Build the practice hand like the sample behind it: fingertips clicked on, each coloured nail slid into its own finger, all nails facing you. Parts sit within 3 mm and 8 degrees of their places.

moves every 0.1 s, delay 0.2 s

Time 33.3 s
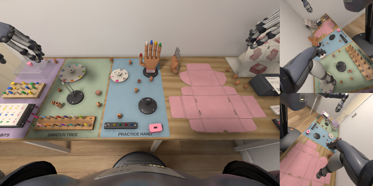C555 R602552333500600500400500508096t515488623i521606624m504606625r487607622l472604602e633548271 L397566331500600500400500491096t515512623i521394624m504394625r487393622l472396602e367558267 E500556

R499489500e500490500 L499489500e500490500
R499482500e500483501 L500482500e500483501
R500477499e499481503 L500477499e501482502
R501476499e499480502 L500476499e501480502
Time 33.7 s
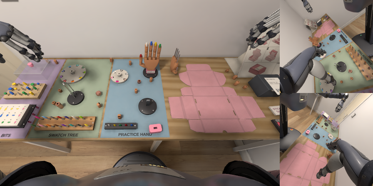C555 R602552333500600500400500508096t515488623i521606624m504606625r487607622l472604602e633549271 L397565331500600500400500491096t515512623i521394624m504394625r487393622l472396602e367559267 E500556

R500478500e500478500 L500478500e500478500
R500480500e500478500 L500480500e500479500
R500479500e500479500 L500479500e500479500
R500479500e500478500 L500480500e500478499
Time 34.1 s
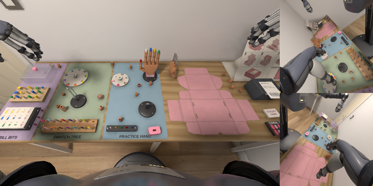C555 R602551333500600500400500508096t515488623i521606624m504606625r487607622l472604602e633549272 L397564331500600500400500491096t515512623i521394624m504394625r487393622l472396602e367559267 E500556

R500483500e501479497 L500484500e499478497
R500492500e501487497 L500491500e499486497
hold
R500500500
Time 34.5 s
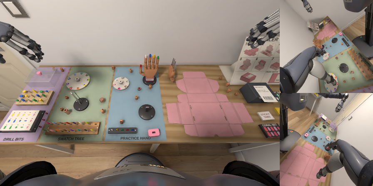C555 R602552333500600500400500507096t515488623i521606624m504606625r487607622l472604602e633549272 L397566331500600500400500491096t515512623i521394624m504394625r487393622l472396602e367559267 E500556

hold
hold
hold
R500503499e500503500 L500503499e500504500
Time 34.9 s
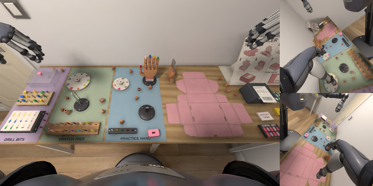C555 R602553333500600500400500508096t515488623i521606624m504606625r487607622l472604602e633549271 L397566331500600500400500491096t515512623i521394624m504394625r487393622l472396602e367558266 E500556

R500510500e500510500 L500511500e500511500
R500518500e500517499 L500519500e500518500
R500523500e501521499 L500523500e499520498
R500524500e500523499 L500523500e499521498
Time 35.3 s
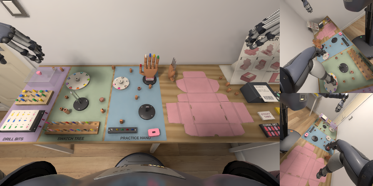C555 R602553333500600500400500508096t515488623i521606624m504606625r487607622l472604602e633548271 L397566331500600500400500491096t515512623i521394624m504394625r487393622l472396602e367557267 E500556

R500521500e500522501 L500520500e500522501
R500514500e499518503 L500514500e501519503
R500506500 L500506500e501510502
hold
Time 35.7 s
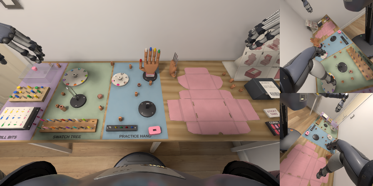C555 R602552333500600500400500508096t515488623i521606624m504606625r487607622l472604602e633548271 L397566331500600500400500491096t515512623i521394624m504394625r487393622l472396602e367558266 E500556

hold
hold
hold
R494505498500497500500t500501500r500498500l500499501
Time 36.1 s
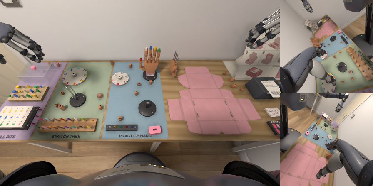C555 R602553333500600500400500508096t515488623i521606624m504606625r487607622l472604602e633548271 L397566331500600500400500491096t515512623i521394624m504394625r487393622l472396602e367558267 E500556

R487511494500492500500t500505502i500497501m500498500r500494500l500496502
R476520489500485500500t500503501m500497500r500497500l500498501
R466527485500480500500t500508501i500492501m500491500r500492500l500495502
R459533482500476500500t500505500i500494500m500489500r500495500l500495503
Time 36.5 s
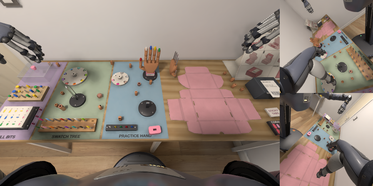C555 R597558330500600500400500495096t515491624i521603625m504605625r488602622l472601604e634550270 L397566331500600500400500491096t515512623i521394624m504394625r487393622l472396602e367558267 E500556

R456536481500473500500t500508500i500492500m500488500r500492500
R454538480500472500500t500506500m500499500r500495500l500496502
R453539479500471501500t500506501m500499500r500494500l501495502
R452539479499471501500t500502500i500497500m500496500r500497500l500499500
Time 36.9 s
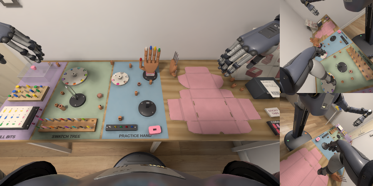C555 R581571323501600500407501462080t515499624i521595625m504593625r488595622l472597606e633554272 L397566331500600500400500491096t515512623i521394624m504394625r487393622l472396602e367558267 E500556

R452539479499471500500t500509500i500490500m500488500r500492500l500494502e483519527
R452540479500471500500i500489500m500488500r500495500l500490502e479521529 L500500500
R452540478500471501500t500509500i500490500m500495500r500495500e473523532
R452539478500471501500t500502500m500496500r500495500e467525534
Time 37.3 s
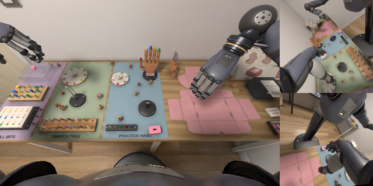C555 R560588314501600500432501426065t515506625i521587626m504586625r488588622l472591608e627562281 L397566331500600500400500491096t515512623i521394624m504394625r487393622l472396602e367558267 E500556

R452539479500471500500t500502500i500498500r500495500l500498500e461525535
R451539479500471500500t500499500m500499500e457518535
R452540479500471501500t500505500i500497500m500499500e455510534
R455541480500473501500t500499500i500499500e453510530
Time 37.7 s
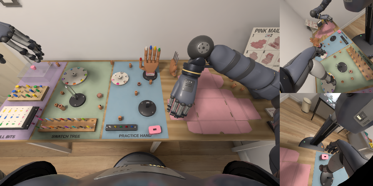C555 R538605304501600500471500404054t515511625i521580626m504581625r488582622l472583610e613572296 L397566331500600500400500491096t515512623i521394624m504394625r487393622l472396602e367558267 E500556

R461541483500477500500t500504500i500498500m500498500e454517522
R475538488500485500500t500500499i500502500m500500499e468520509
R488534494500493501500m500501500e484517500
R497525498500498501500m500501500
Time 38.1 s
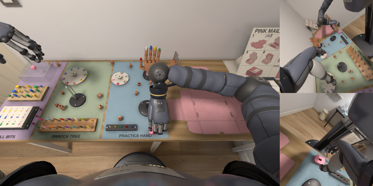C555 R520623296501600500508500400051t515513625i521579626m504580625r488581622l472583609e593578308 L397566331500600500400500491096t515512623i521394624m504394625r487393622l472396602e367558267 E500556

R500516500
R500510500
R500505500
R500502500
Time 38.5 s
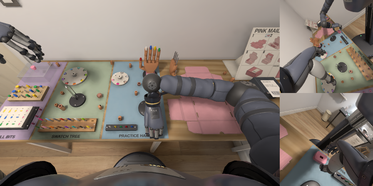C555 R518633295500600500512500401052t515513624i521580626m504581625r488581622l472583609e588584308 L397566331500600500400500491096t515512623i521394624m504394625r487393622l472396602e367558267 E500556

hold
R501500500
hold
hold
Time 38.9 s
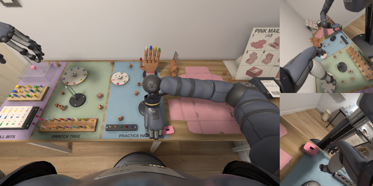C555 R518634295500600500512500401052t515513624i521581626m504581625r488581622l472583609e588585308 L397566331500600500400500491096t515512623i521394624m504394625r487393622l472396602e367558267 E500556

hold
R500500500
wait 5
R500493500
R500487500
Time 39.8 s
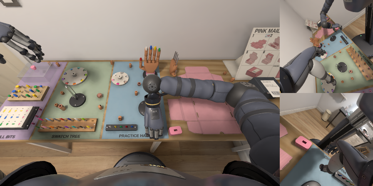C555 R519634295500600500512500401052t515513624i521581626m504581625r488581622l472583609e588585307 L397566331500600500400500491096t515512623i521394624m504394625r487393622l472396602e367558267 E500556

R502484500
R505484499
R512488499500499500500
R518494499
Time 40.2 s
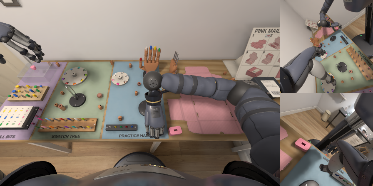C555 R519629295500600500512500401052t515513624i521581626m504581625r488581622l472583609e589583308 L397566331500600500400500491096t515512623i521394624m504394625r487393622l472396602e367558267 E500556

R518498499
R516499499
R521500499
R528500499500499500500
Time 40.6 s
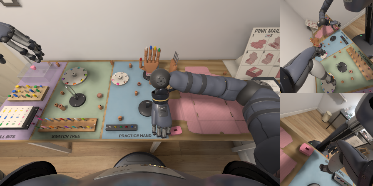C555 R526626295500600500513500401052t515513624i521581626m504581625r488581622l472583609e594580306 L397566331500600500400500491096t515512623i521394624m504394625r487393622l472396602e367558267 E500556

R526500499
R519500500
R517502500
R518504499
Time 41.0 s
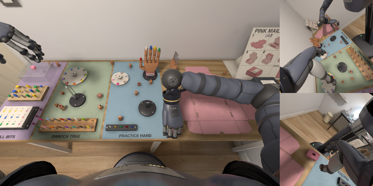C555 R536626294500600500514500401052t515513624i521581626m504581625r488581622l472583609e603579301 L397566331500600500400500491096t515512623i521394624m504394625r487393622l472396602e367558267 E500556

R514510499
R509516499500499500500
R504516500
R501513500e500501499
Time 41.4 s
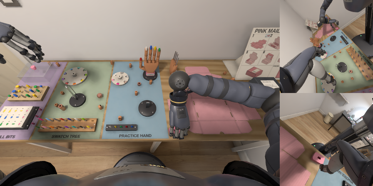C555 R543630294500600500514500401052t515513624i521581626m504581625r488581622l472583609e609578297 L397566331500600500400500491096t515512623i521394624m504394625r487393622l472396602e367558267 E500556

R500508500
R500504500
hold
R500501500
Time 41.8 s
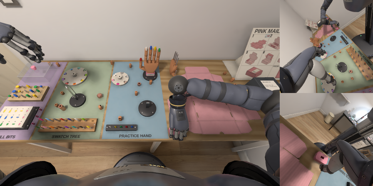C555 R543635294500600500514500401052t515513624i521581626m504581625r488581622l472583609e610579296 L397566331500600500400500491096t515512623i521394624m504394625r487393622l472396602e367558267 E500556

hold
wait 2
R501504500
R501509499t500501500r500498500l500499500
R501513499500500499500t500506500i500497500m500499500
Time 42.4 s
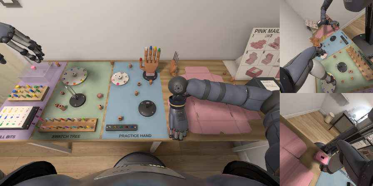C555 R543635294500600500514500401052t515513624i521581626m504581625r488581622l472583609e610580296 L397566331500600500400500491096t515512623i521394624m504394625r487393622l472396602e367558267 E500556

R500515500t500503500m500497500r500497500l500498500
R500513500t500503500i500498500m500499500r500496500l500497500
R500508500t500506500i500496500m500497500l500497500
Rt499500500i500499500m500499500
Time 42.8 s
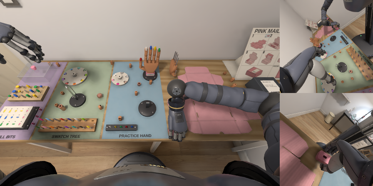C555 R544641294501600500515500401047t515517624i521578626m504579625r488579622l472581609e609582295 L397566331500600500400500491096t515512623i521394624m504394625r487393622l472396602e367558267 E500556

R500501500t500504500i500497500m500498500
Rt500501500i500496500m500497500r500497500l500498500
Rt500503500i500494500m500495500r500495500l500496500
Rt500503500i500494500m500495500r500495500
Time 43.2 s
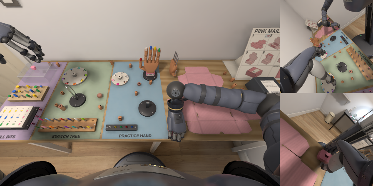C555 R544643294501600500514500401042t515519624i521576626m504577625r488576622l472579609e609583295 L397566331500600500400500491096t515512623i521394624m504394625r487393622l472396602e367558267 E500556

Rt500503500m500495500r500496500l500496500
Rt500499500i500499500m500499500r500497500l500495500
Rt500503500i500497499r500495500l500494500
Rt500508499i500495499m500500499
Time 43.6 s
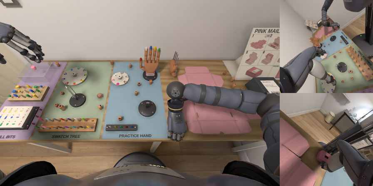C555 R544643294501600500514500401034t515522624i521570626m504572625r488571622l472574609e609583295 L397566331500600500400500491096t515512623i521394624m504394625r487393622l472396602e367558267 E500556

Rr500498499
Rt500509498i500495499m500498500r500498499l500498500
Ri500494499
Rr500498500l501498500
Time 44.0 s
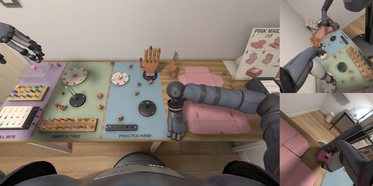C555 R544643294501600500514500401033t516522624i521569625m504571624r488569622l472569609e609583295 L397566331500600500400500491096t515512623i521394624m504394625r487393622l472396602e367558267 E500556

hold
hold
R500492499
R500483499
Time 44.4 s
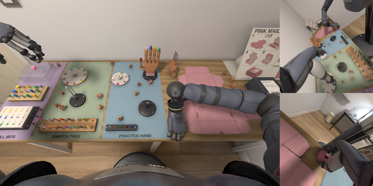C555 R544643294501600500514500401032t516522624i521569626m504570625r487569622l473567609e609583295 L397566331500600500400500491096t515512623i521394624m504394625r487393622l472396602e367558267 E500556

R500472500
R498464502
R491466509499501500500e495484514
R484474516499502500500e487480521
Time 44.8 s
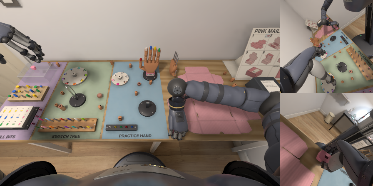C555 R544636294500600500515500401032t516522624i521569626m504570625r487569622l473566609e609580295 L397566331500600500400500491096t515512623i521394624m504394625r487393622l472396602e367558267 E500556

R481484518500502500500e484484520
R482492517500502500500
R485497515500502500500
R485498516500502500500
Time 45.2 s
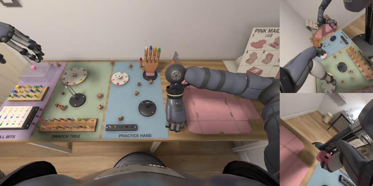C555 R538624300500600500512500401032t516522624i521569626m504570625r487569622l473566609e605573303 L397566331500600500400500491096t515512623i521394624m504394625r487393622l472396602e367558267 E500556

R476496524500503500500
R465495534500504501500e464491523
R459494539501505501500e459484525
R460494539501505500500e458487521
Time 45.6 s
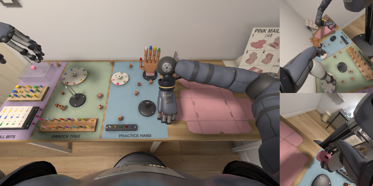C555 R527622310500600499508499400032t516522624i521569626m504570625r487569622l473566609e592571311 L397566331500600500400500491096t515512623i521394624m504394625r487393622l472396602e367558267 E500556

R469496531501503500500
R479500520501502500500
R490504509
R498506503
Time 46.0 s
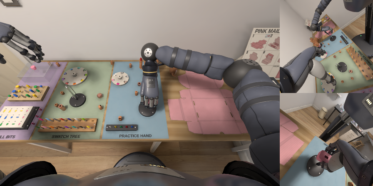C555 R514620323500600500502500400032t516522624i521569626m504570625r487569622l473566609e580568317 L397566331500600500400500491096t515512623i521394624m504394625r487393622l472396602e367558266 E500556

R501506500
R501504500
hold
hold
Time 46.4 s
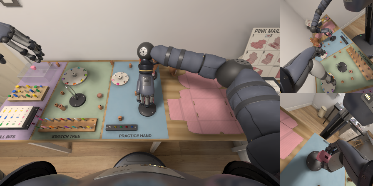C555 R511622326500600500501500400032t516522624i521569626m504570625r487569622l473566609e576569318 L397566331500600500400500491096t515512623i521394624m504394625r487393622l472396602e367558267 E500556

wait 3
R500503498
R500506496499499501500
R500508497
R500509499
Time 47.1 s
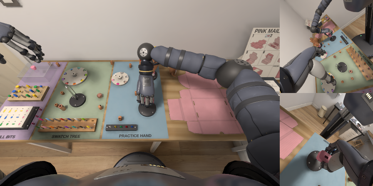C555 R511624326500600500502500400032t516522624i521569626m504570625r487569622l473566609e576570317 L397566331500600500400500491096t515512623i521394624m504394625r487393622l472396602e367558267 E500556

R500514499t499508499m500498499r501497499
R500519499
R499522500
R499522500
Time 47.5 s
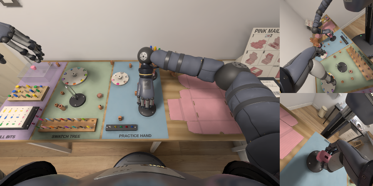C555 R511628325500600499502499400032t516522624i521569626m504570625r488569622l473566609e576572317 L397566331500600500400500491096t515512623i521394624m504394625r487393622l472396602e367558267 E500556

R500518500e497505499
R500511500
R500505500
hold
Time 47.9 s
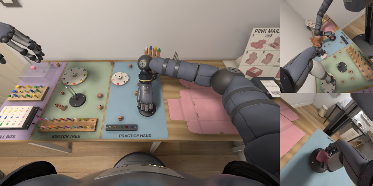C555 R511637325500600499502499400032t515522624i521569626m504570625r488569622l473566609e574576316 L397566331500600500400500491096t515512623i521394624m504394625r487393622l472396602e367558267 E500556

hold
hold
Rt499504499i500497499m500499500r500499500
Rt499500500i500499500m500499500r500499500
Rt500498500i500502500m500502500r500502500l500502500
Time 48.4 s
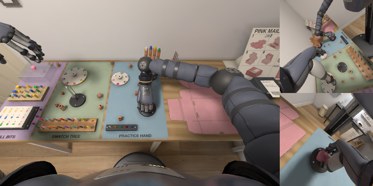C555 R511638325500600499502499400032t515522624i521569626m504570625r488569622l473566609e574576316 L397566331500600500400500491096t515512623i521394624m504394625r487393622l472396602e367558267 E500556

Rt500497500i500503500m500503500r500503500l500503500
Rt500496500i500504500m500505500r500504500l500505500
Rt500496500i500507500m500505500r500507500l500509500
Rt500498500i500505500l500510500
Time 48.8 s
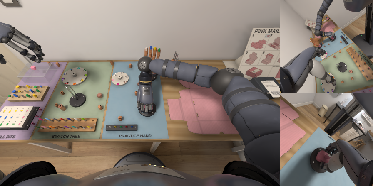C555 R511638325499600499502499400037t515519624i521571626m504572625r488571622l473569609e574576316 L397566331500600500400500491096t515512623i521394624m504394625r487393622l472396602e367558267 E500556

hold
hold
Rm500501501
R500496500r499500500
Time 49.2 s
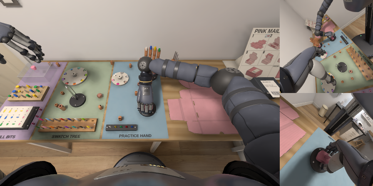C555 R511638325499600499502499400045t515516624i521577626m504576625r488577622l473579610e574576316 L397566331500600500400500491096t515512623i521394624m504394625r487393622l472396602e367558267 E500556

R500489500
R500476500
R500461500
R501451501500502500500
R502448502500504500500e508474505
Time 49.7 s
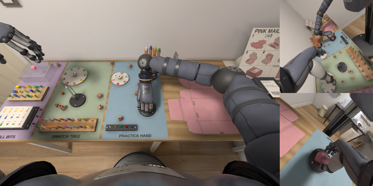C555 R511633325499600499502499400045t515516624i521577626m504577626r487577622l473579610e575574316 L397566331500600500400500491096t515512623i521394624m504394625r487393622l472396602e367558266 E500556

R504454506500510500500e511475503
R508467512500520499500
R511481517499529500500
R513490519499533500500
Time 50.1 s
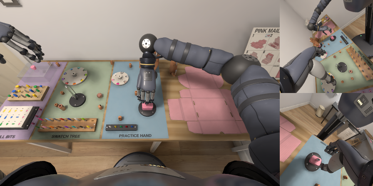C555 R511612327499600500495500400045t515516624i521577626m504577626r487577622l473579610e579564318 L397566331500600500400500491096t515512623i521394624m504394625r487393622l472396602e367558267 E500556

R513495519500535500500
R512497518500536500500e528497488
R511498518500536500500e529496486
R511498517501535500500e527499485
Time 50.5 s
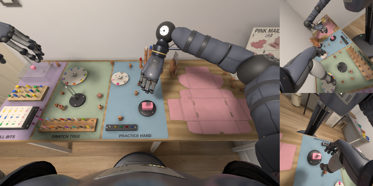C555 R517606335500600500443500418045t515516624i521577626m504577626r487577622l473579610e593562313 L397566331500600500400500491096t515512623i521394624m504394625r487393622l472396602e367558267 E500556

R511498517501535500500e526500484
R511498517500536500500e525496484
R511498516500536501500e523496484
R510498516500535501500e522493484
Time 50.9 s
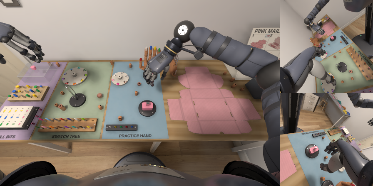C555 R521605342500600500412500452045t515516624i521577626m504577626r487577622l473579610e602562308 L397566331500600500400500491096t515512623i521394624m504394625r487393622l472396602e367558267 E500556

R511498517500535500500e518494486
R511497518500536500500e516493487
R512497518500536500500e513492489
R513497519500535500500e511490491
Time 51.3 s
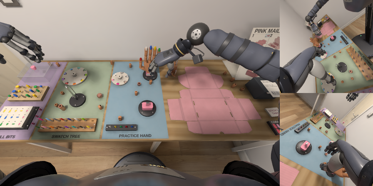C555 R526604350500600500400500504045t515516624i521577626m504577626r487577622l473579610e611559302 L397566331500600500400500491096t515512623i521394624m504394625r487393622l472396602e367558267 E500556

R513497520500536500500
R513497521500536500500
R509498516500528500500
R504499508500514500500
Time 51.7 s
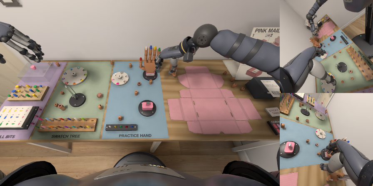C555 R531603358500600500417500555045t515516624i521577626m504577626r487577622l473579610e615555298 L397565331500600500400500491096t515512623i521394624m504394625r487393622l472396602e367558267 E500556

hold
R500500500
hold
R503500504500508500500
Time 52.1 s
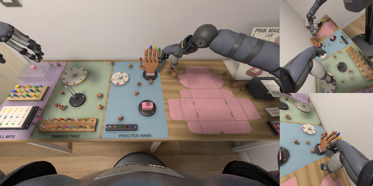C555 R533602363500600500433500574045t515516624i521577626m504577626r487577622l473579610e615554298 L397565331500600500400500491096t515512623i521394624m504394625r487393622l472396602e367558267 E500556

R508499513500522500500
R512497519500532500500
R513497520500536500500
R512497519500536499500
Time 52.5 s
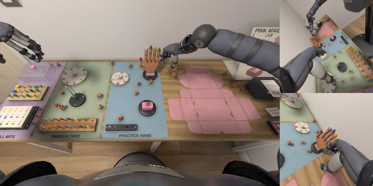C555 R536602366500600500451500587045t515516624i521577626m504577626r487577622l473579610e615553299 L397565331500600500400500491096t515512623i521394624m504394625r487393622l472396602e367558267 E500556

R511497518500536499500e483495515
R511497518500536500500e482495515
R511498517500536500500e478496517
R510499517500536500500
